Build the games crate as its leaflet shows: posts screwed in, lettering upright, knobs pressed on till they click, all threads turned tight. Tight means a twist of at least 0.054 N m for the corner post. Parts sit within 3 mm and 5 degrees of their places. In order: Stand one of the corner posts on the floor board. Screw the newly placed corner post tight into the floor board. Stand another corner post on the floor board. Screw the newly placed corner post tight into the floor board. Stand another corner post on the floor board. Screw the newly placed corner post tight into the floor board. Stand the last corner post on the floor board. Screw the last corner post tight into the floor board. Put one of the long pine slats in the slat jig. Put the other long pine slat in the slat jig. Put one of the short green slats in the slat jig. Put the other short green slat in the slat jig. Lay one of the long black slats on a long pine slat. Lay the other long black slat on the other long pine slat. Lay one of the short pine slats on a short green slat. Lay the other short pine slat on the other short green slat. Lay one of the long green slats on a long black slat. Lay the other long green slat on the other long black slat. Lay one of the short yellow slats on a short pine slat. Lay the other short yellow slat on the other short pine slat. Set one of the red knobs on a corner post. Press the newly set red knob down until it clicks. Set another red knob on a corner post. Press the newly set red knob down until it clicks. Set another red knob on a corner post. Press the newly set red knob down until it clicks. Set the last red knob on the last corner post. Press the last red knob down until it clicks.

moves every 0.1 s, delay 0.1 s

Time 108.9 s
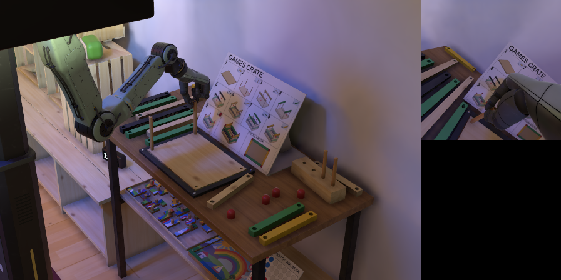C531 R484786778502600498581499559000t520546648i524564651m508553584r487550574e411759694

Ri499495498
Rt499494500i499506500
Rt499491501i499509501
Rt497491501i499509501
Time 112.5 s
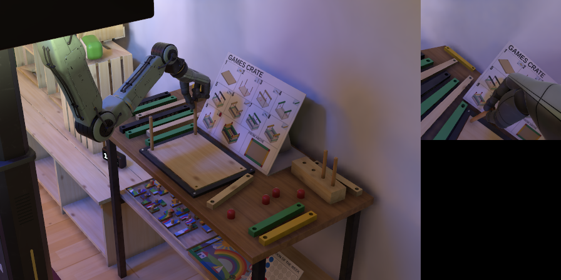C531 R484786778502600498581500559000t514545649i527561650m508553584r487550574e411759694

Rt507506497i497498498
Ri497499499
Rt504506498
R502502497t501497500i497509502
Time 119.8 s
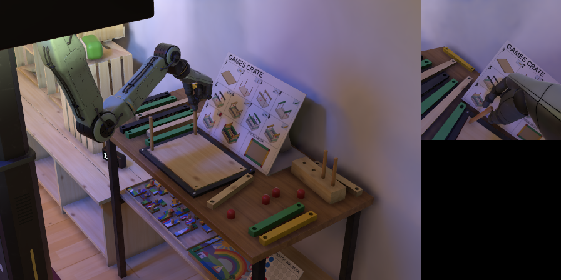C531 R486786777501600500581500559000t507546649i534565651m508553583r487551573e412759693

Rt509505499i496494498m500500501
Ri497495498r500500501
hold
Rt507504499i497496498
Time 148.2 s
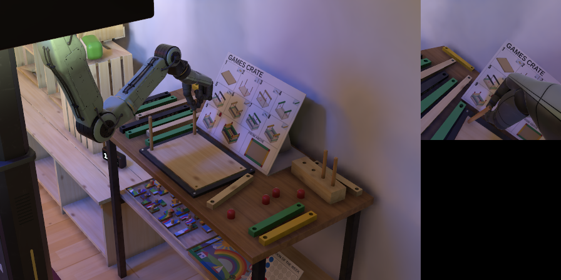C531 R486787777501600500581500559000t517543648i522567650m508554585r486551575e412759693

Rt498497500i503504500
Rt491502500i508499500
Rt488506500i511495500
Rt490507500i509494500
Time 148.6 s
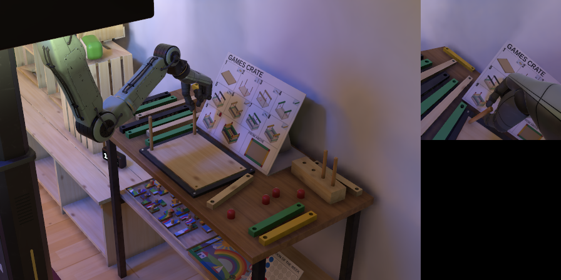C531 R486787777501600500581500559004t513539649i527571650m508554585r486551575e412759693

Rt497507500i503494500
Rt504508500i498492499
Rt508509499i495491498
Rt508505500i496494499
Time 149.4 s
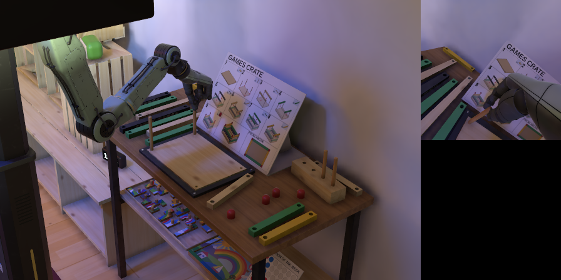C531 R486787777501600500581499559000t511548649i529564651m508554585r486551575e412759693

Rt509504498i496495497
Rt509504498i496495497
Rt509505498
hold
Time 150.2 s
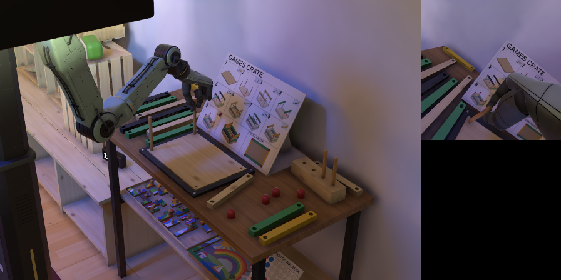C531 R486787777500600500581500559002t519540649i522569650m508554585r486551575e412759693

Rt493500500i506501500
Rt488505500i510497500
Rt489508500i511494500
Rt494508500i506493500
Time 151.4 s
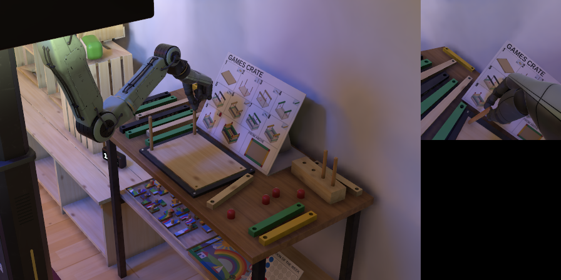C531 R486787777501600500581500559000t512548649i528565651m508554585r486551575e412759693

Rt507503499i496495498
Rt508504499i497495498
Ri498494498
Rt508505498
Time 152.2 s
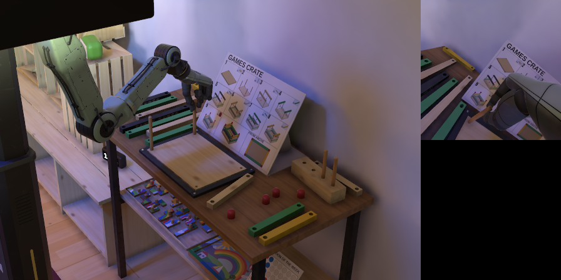C531 R486787777500600500581500559003t519540649i521571651m508554585r486551575e412759693

Rt490502500i509498500
Rt488506500i511494500
Rt492508500i508493500
Rt499508499i502493499
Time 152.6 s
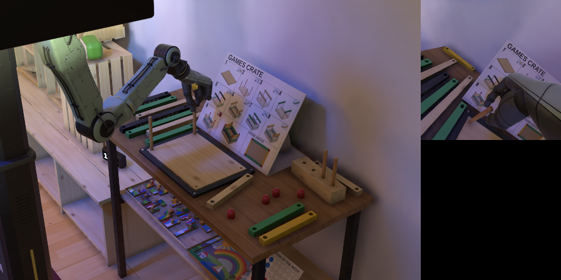C531 R486787777500600500581500559000t508542649i532568651m508554585r486551575e412759693

Rt505509499i497492498
Rt508509499i495491498
Rt508504500i496495499
hold
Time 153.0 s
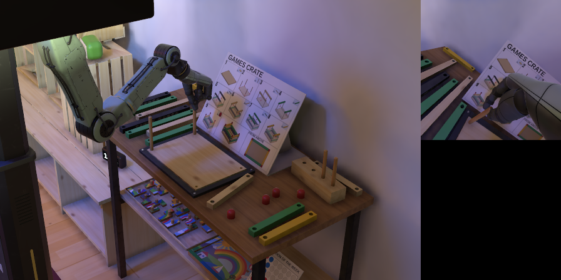C531 R486787778501600500581499559000t511550649i531563651m508554585r486551575e412759693

Ri497496498
Rt507502499i497496498
Rt508503498i496495497
Rt509503498i496495497
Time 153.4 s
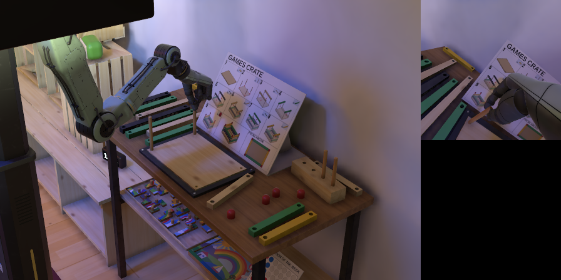C531 R486787777501600500581500559000t513548649i528565651m508554585r486551575e412759693

Rt508503498i496495497
Rt508504499
Rt508505499
Rt504495501i499504501
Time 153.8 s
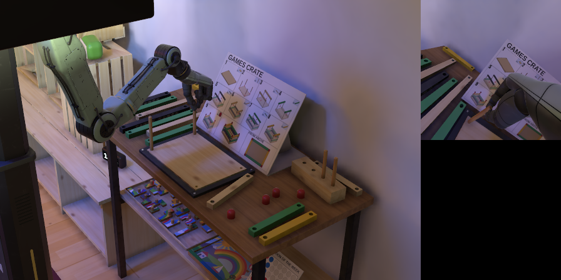C531 R486787777501600500581500559000t516546648i522565649m508554585r486551575e412759693

Rt504493501i499507501
Rt504492501i499507501
Rt499497500i503504500
Rt492501500i508500500
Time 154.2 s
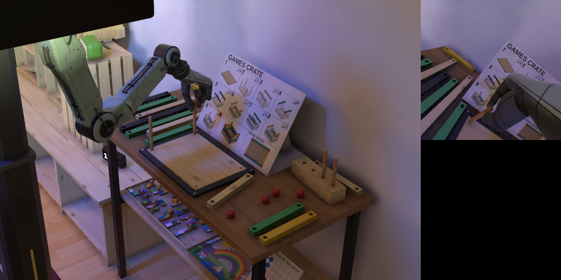C531 R485787777501600500581500559005t520538649i521572650m508554585r486551575e412759693

Rt488505500i511496500
Rt489507500i509493500
Rt495507500i504493500
Rt503508499i499492499
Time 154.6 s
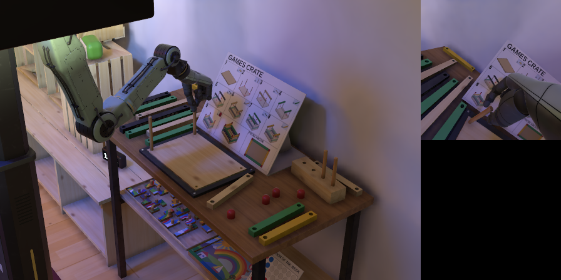C531 R486787777501600500581500559000t506543650i534567651m508554585r486551575e412759693

Rt508509499i495491498
Rt509505499i495494498
Rt506502500
Rt506502500i497496498
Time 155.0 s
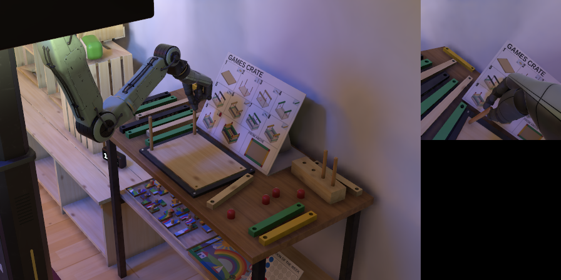C531 R486787777501600500581500559000t511549649i530563651m508554585r486551575e412759693

Rt507503499
Rt508503499i497495498
Rt508504498i496495497
Rt508503498i496495497
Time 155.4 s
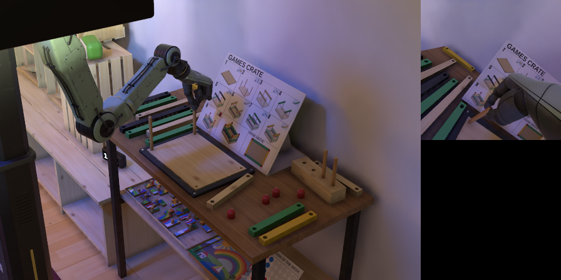C531 R486787777501600500581500559000t514548649i527565651m508554585r486551575e412759693

Ri497495498
Rt508505499
Rt505496501i498503501
Rt505493501i499505501
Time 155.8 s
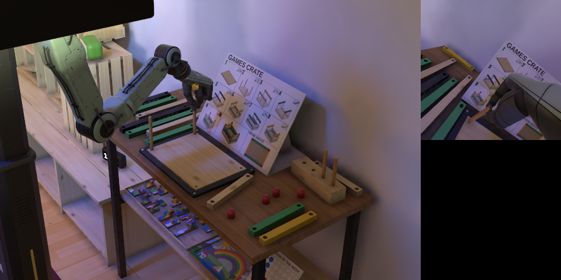C531 R486787777501600500581500559000t516546648i522566650m508554585r486551575e412759693

Rt504492501i499507501
Rt501496500i501505500
Rt494499500i505502500
Rt489503500i510497500
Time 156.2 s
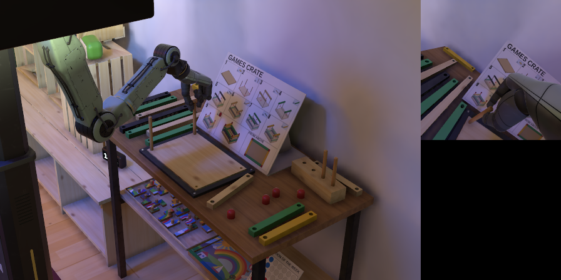C531 R485787777501600500581500559005t519538649i522572651m508554585r486551575e412759693

Rt488507500i511494500
Rt493508500i507493500
Rt500508500i500493499
Rt507509499i496491498
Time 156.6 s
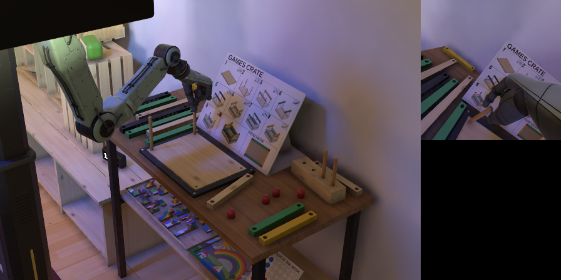C531 R486787777501600500581500559000t506545650i534566651m508554585r486551575e412759693

Rt508509499i495491498
Rt508504499i497495498
Ri497496498
Rt508503499i497496497
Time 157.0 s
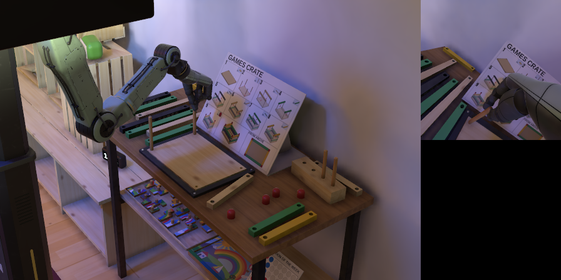C531 R486787777501600500581499559000t511549649i530564651m508554585r486551575e412759693

Ri496495498
Rt508503499i496495498
Rt507503498i496495497
Rt508504498i497494497
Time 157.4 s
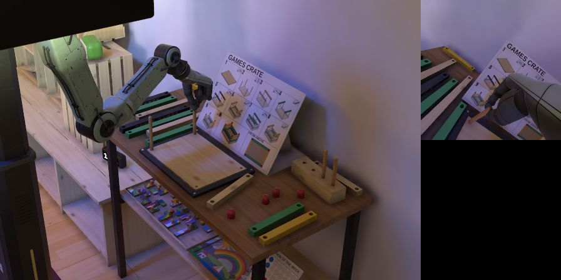C531 R486787777501600500581500559000t514547649i526565651m508554585r486551575e412759693

Rt508505498i498494498
hold
Rt505495501i499504501
Rt504492501i499507500
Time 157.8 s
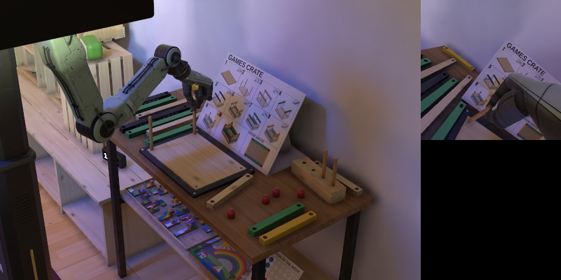C531 R486787777501600500581500559000t516546648i522565650m508554585r486551575e412759693

Rt503493501i499507500
Rt497497500i503504500
Rt491502500i508499500
Rt488505500i511495500
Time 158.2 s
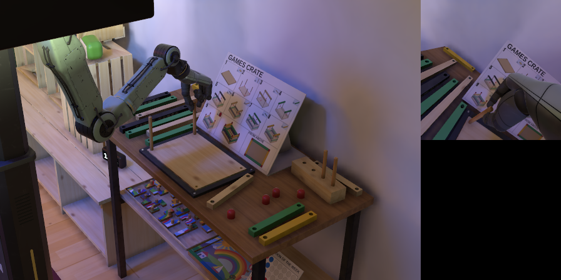C531 R485787777501600500581500559005t517538649i523572650m508554585r486551575e412759693

Rt490507500i509494500
Rt497508500i503493500
Rt505509499i498492499
Rt509509499i495491498
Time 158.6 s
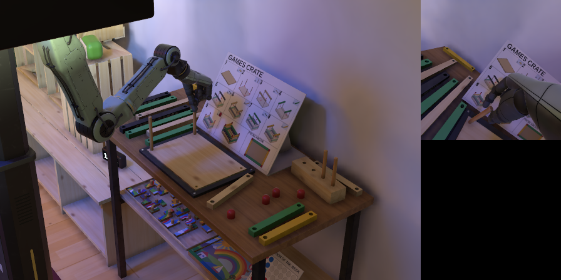C531 R486787777501600500581500559000t506546650i533565651m508554585r486551575e412759693

Rt509505499i496494498
Ri497495498
Rt507503499i497495498
Rt507503499i497495498
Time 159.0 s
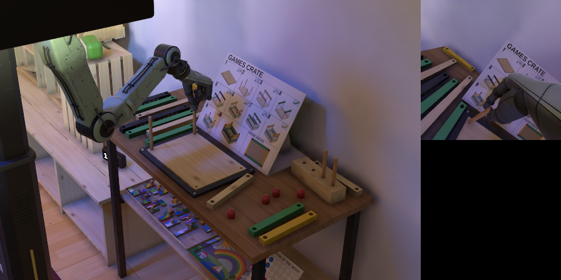C531 R486787777501600500581500559000t511548649i530564651m508554585r486551575e412759693

Rt508503499i496495498
Rt507503499
Rt508503498i496495497
Rt508504498
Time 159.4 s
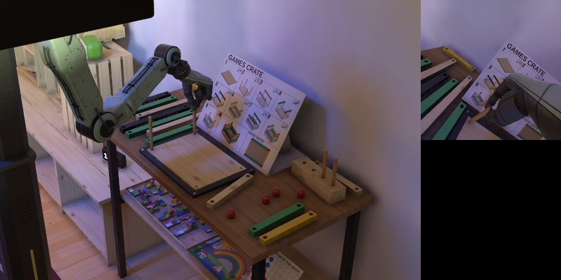C531 R486787777501600500581500559000t514547649i525565651m508554585r486551575e412759693

Rt508505498
Rt505496501i499503501
Rt504493501i499506501
Rt504492501i499507501
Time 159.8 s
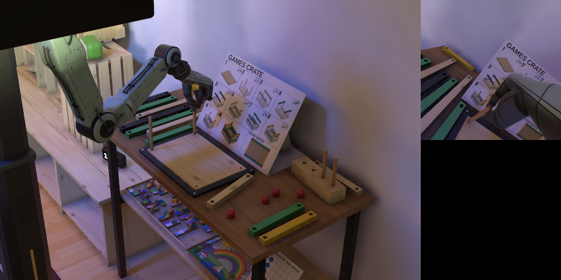C531 R486787777501600500581500559000t517544649i522567650m508554585r486551575e412759693

Rt500496500i501505500
Rt493500500i506501500
Rt488504500i510497500
Rt488507500i510494500
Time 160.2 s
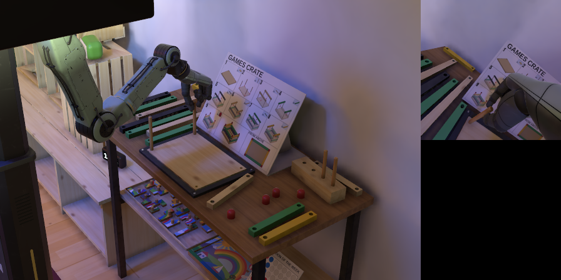C531 R486787777501600500581500559005t515538649i526572651m508554585r486551575e412759693

Rt494508500i506493500
Rt502508500i500492499
Rt508509499i496491498
Rt508508499i495491498
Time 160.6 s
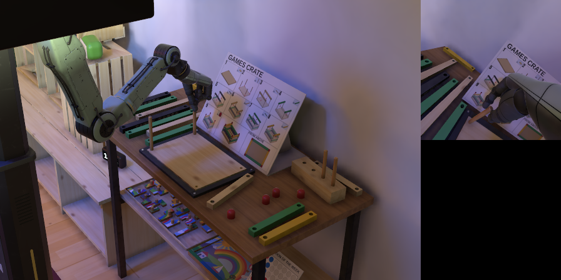C531 R486787777501600500581500559000t508548649i533564651m508554585r486551575e412759693

Rt507504499i496495498
Rt507503500i497496498
Rt507503499i497496497
Rt508504499i497497498
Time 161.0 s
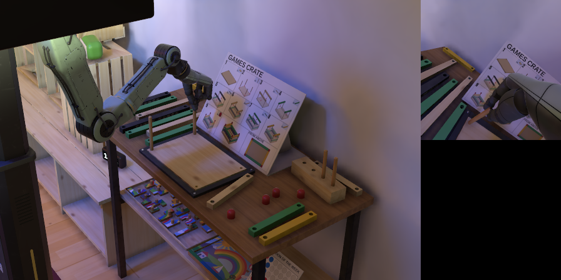C531 R486787778501600500581499559000t511547649i529563651m508554585r486551575e412759693

Rt509504498i496496497
Rt509504498
Rt509504498i497494497
Ri498494498
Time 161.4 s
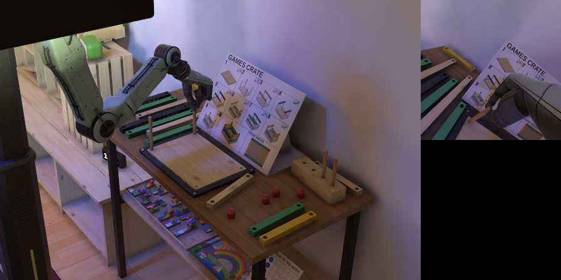C531 R486787777501600500581500559000t514546649i524566650m508554585r486551575e412759693

Rt508506498
Rt505495501i499505501
Rt504492501i499508501
Rt503493501i500507500
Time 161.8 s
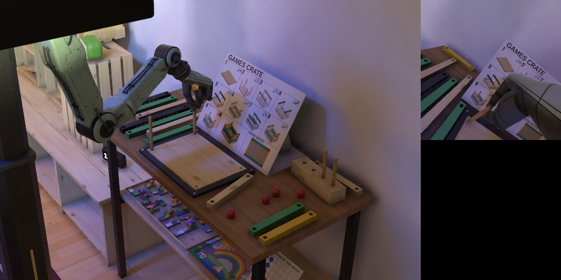C531 R486787777501600500581500559000t517542649i522568651m508554585r486551575e412759693

Rt496498500i504503500
Rt490503500i509498500
Rt488507500i511494500
Rt492508500i508493500
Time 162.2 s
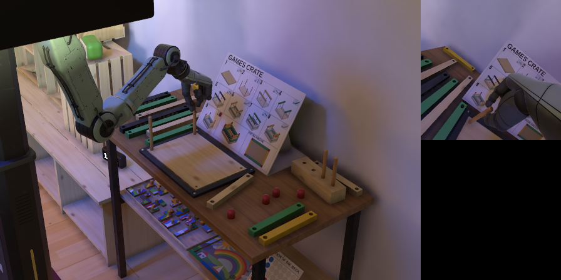C531 R486787777501600500581500559003t512540649i528571651m508554585r486551575e412759693

Rt499508499i502493499
Rt505508499i497492498
Rt508508499i495491498
Rt508503500i496495499
